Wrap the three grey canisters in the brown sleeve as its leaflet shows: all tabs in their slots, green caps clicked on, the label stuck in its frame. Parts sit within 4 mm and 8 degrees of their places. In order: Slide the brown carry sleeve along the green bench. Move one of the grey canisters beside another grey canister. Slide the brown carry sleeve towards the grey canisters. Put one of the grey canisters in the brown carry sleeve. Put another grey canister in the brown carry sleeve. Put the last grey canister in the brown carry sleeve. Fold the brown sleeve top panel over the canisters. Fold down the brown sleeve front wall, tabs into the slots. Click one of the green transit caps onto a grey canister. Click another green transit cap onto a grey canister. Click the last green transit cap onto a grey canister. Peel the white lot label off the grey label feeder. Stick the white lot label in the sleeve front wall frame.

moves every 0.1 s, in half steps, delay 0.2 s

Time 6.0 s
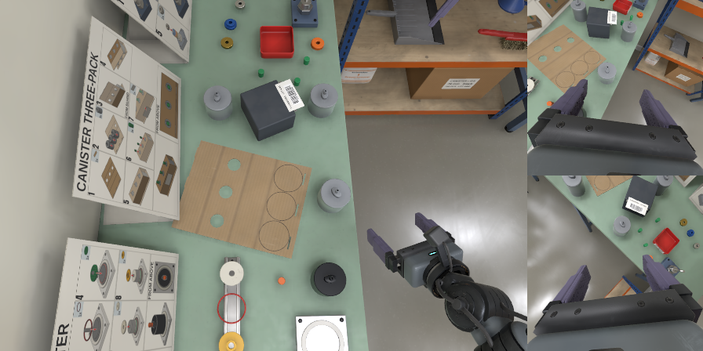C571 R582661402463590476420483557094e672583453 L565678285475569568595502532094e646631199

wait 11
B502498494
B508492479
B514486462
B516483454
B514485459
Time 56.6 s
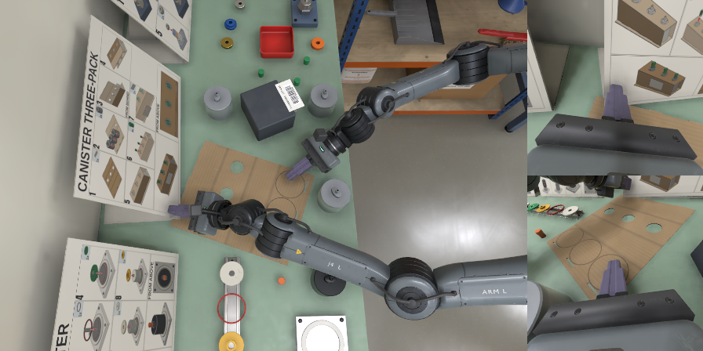C571 R519732327426548453446500584000e637704398 L445726303413547517519499598000e574687256

hold
hold
hold
hold
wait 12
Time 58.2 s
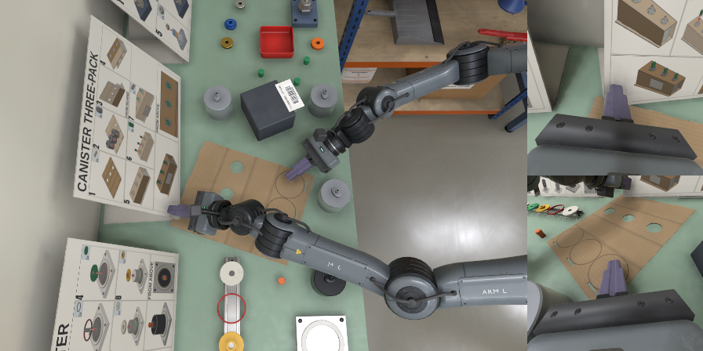C571 R519732327426548453446500584000e637704398 L445726303413547517519499598000e574687256

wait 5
R513528506 L525492487
R512498505 L549470484498500496516
R510468501 L571458477496506486500
R506434502e488480505 L578456465494512476530
R512416513e495484517 L576452455494514473500
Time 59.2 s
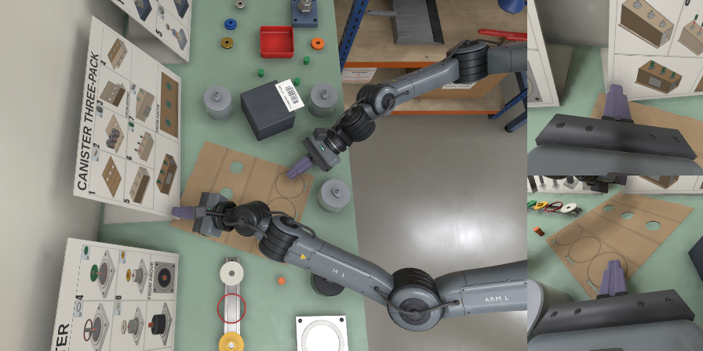C571 R520732328428551454447500584000e636703399 L450723301414548517519500598000e576689249

R527412518501500498510e499484526 L574458455492514472519
R545414515503502497508e499484526 L564470463493510478500
R560420507504504493521e497484516 L546478474496508483500
R573432492505506488500e492486501 L526490486
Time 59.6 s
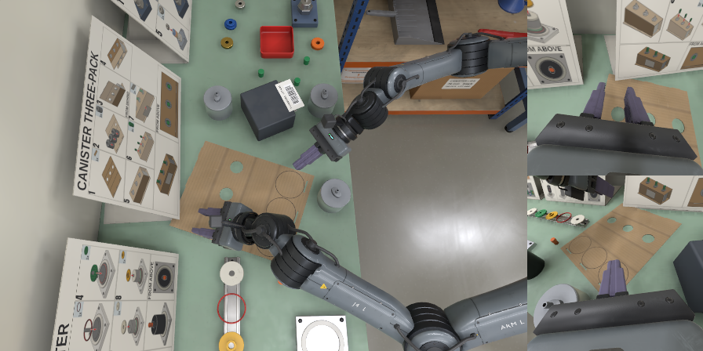C571 R524715330428553455447500585000e635699402 L467714292426563521528500596037e579686233

R582446479508508485533 L508496494498502496500
R589456471510510482500 L501502498
R586460472510510482537e459444480
R571468477508508485500e458416506
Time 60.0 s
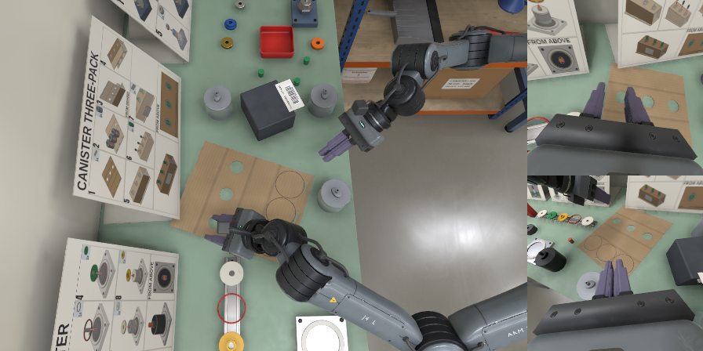C571 R539699329430560460451500587007e633696403 L473711289431569522531500595037e580684230

R552480487506508490500e465400528
R529492494504504493500e479428524
hold
hold
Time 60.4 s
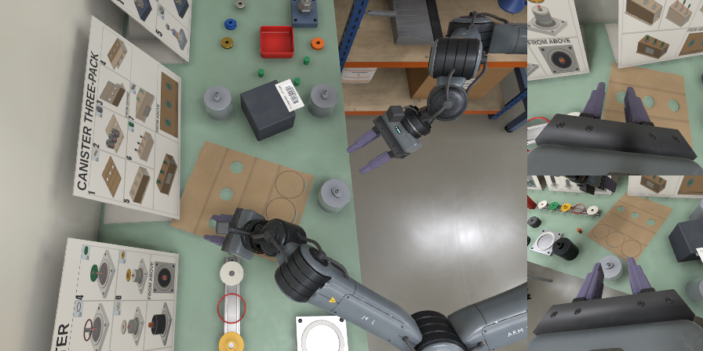C571 R554692324434568468457500590044e626680404 L473710289431569522531500595037e580683231

hold
hold
hold
hold
